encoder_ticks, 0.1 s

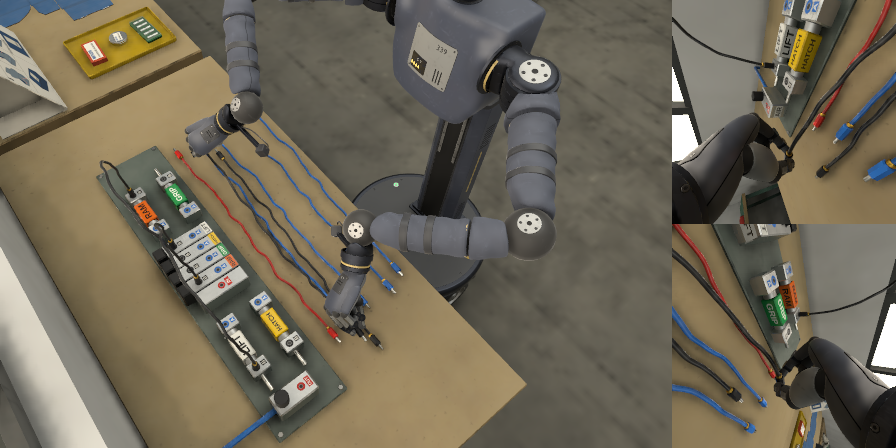R joints 93 40 -115 99 42 -81 57, 589 -302 79, -7 -62 -78, 100 1 -9, 1, tips 14 36 123, 16 59 124, 7 45 63, -10 43 56, -22 42 51. L joints 82 45 -99 98 35 -84 47, 596 318 79, -6 62 -78, -100 3 10, 1, tips 14 -36 124, 17 -58 126, 7 -45 63, -10 -43 56, -22 -42 51. Torso joints 670. Base. Camera 906 605 1155, -35 -40 -85, -78 63 2
3103,2507,738,3172,2521,1123,2693,1,14,36,123,16,59,124,7,45,63,-10,43,56,-22,42,51,2976,2561,917,3162,2443,1094,2581,1,14,-36,124,17,-58,126,7,-45,63,-10,-43,56,-22,-42,51,670,0,0,2048

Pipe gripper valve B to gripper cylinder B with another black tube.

3129,2550,790,3158,2654,1143,2621,0,16,47,120,18,48,121,7,45,63,-11,43,57,-21,42,51,2996,2559,974,3148,2577,1071,2549,0,17,-51,119,19,-43,120,7,-45,62,-11,-43,56,-22,-42,51,670,0,0,2048
